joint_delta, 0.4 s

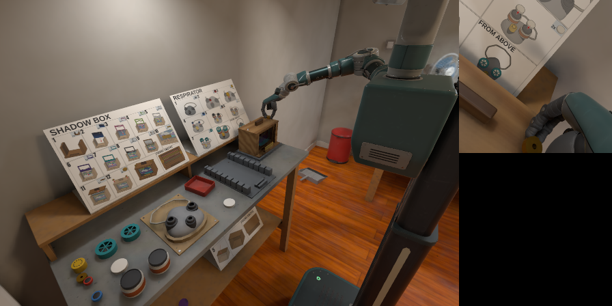R joints 109 65 -124 95 -108 41 -139, 605 -332 1007, 1 0 -100, 100 1 1, 19, tips 16 31 124, 23 63 125, 6 65 124, -10 41 62, -21 40 56. Torso joints 752. Base. Camera 24 702 1447, 56 -66 -50, -77 -63 -4

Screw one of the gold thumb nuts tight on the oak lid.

R448430563513348763975485t500515496i499493498m500493498r500500496l500500497 B500500501
